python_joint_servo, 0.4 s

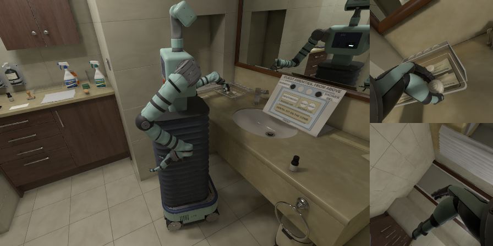R joints -53 12 -14 102 72 -153 161, -211 -230 294, -71 62 -34, -60 -78 -18, 81, tips 13 -10 103, 18 89 104, 3 90 105. L joints 10 24 14 90 38 -71 53, 498 436 405, 23 -23 -95, -80 -59 -5, 36, tips 13 -14 105, 18 -63 106, 3 -63 106. Torso joints 345. Base. Camera -164 -1075 1028, 14 85 -50, 98 -20 -6
right.servo_j([-0.919, 0.218, -0.245, 1.780, 1.255, -2.665, 2.806])
right.gripper.move(0.081)
right.move_thumb(0.013, -0.010, 0.103)
right.move_index(0.018, 0.089, 0.104)
right.move_middle(0.003, 0.090, 0.105)
left.servo_j([0.182, 0.422, 0.247, 1.576, 0.657, -1.242, 0.918])
left.gripper.move(0.036)
left.move_thumb(0.013, -0.014, 0.105)
left.move_index(0.018, -0.063, 0.106)
left.move_middle(0.003, -0.063, 0.106)
torso.move(0.345)
base.move(0.000, 0.000, 0.000)

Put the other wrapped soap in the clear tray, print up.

right.servo_j([-0.919, 0.218, -0.246, 1.780, 1.255, -2.664, 2.806])
left.servo_j([0.496, 0.423, 0.222, 1.146, 0.449, -1.101, 0.983])
left.gripper.move(0.021)
left.move_thumb(0.013, -0.023, 0.104)
left.move_index(0.018, -0.059, 0.105)
left.move_middle(0.003, -0.059, 0.105)
